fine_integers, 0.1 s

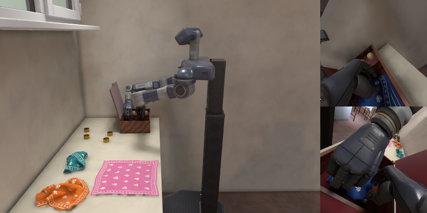R 526 -269 875, 0 0 -100, -15 99 0, 22, tips 15 28 125, 21 65 125, 4 65 125, -12 66 121, -28 68 109. L 426 -285 874, 0 0 -100, -15 99 0, 24, tips 15 -28 124, 21 -65 126, 4 -68 126, -12 -66 121, -27 -67 110. Base. Camera 41 1574 1542, 12 -95 -29, -99 -13 0
52639,-26939,87501,2344,-31316,-4,2219,1474,2804,12469,2070,6548,12511,430,6499,12504,-1246,6604,12134,-2779,6803,10920,42596,-28487,87369,-2368,31299,-52,2383,1469,-2773,12423,2089,-6528,12567,407,-6785,12578,-1221,-6567,12132,-2742,-6737,10965,0,0,0

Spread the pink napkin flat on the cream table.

52472,-26222,90499,2351,-31301,-10,2255,1470,2818,12468,2074,6593,12503,431,6538,12483,-1255,6570,12162,-2826,6794,10996,42377,-27740,90346,-2373,31317,-29,2253,1508,-2756,12448,2089,-6597,12588,405,-6624,12522,-1271,-6522,12207,-2737,-6756,10967,0,3,0
